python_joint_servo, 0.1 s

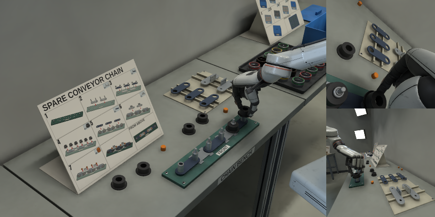R joints -41 -16 134 -61 53 52, 444 186 76, 3 -18 -98, 100 1 3, 20, tips 22 38 176, 21 94 178, 9 64 89, -14 60 80, -31 60 72. Torso joints 414. Base. Camera -556 1233 968, 70 -47 -54, -54 -84 3
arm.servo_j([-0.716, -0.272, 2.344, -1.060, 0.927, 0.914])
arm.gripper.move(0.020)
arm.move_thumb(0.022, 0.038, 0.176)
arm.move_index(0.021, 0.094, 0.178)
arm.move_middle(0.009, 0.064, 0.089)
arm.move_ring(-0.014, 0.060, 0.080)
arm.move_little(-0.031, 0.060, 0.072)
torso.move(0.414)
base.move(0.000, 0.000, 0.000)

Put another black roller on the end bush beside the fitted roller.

arm.servo_j([-0.714, -0.266, 2.350, -1.065, 0.915, 0.929])
arm.gripper.move(0.004)
arm.move_thumb(0.024, 0.061, 0.170)
arm.move_index(0.025, 0.071, 0.171)
arm.move_ring(-0.015, 0.060, 0.081)
